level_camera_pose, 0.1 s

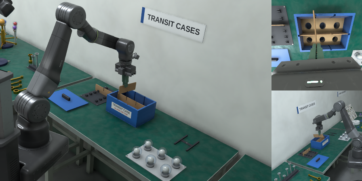R 23 745 1580, 8 100 3, 79 -5 -61, 2. Base. Camera 1729, 5 44 90, 99 -11 0
R506686645508600503579495439002 B500500500

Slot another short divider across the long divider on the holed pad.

R507689645508599509576499434000
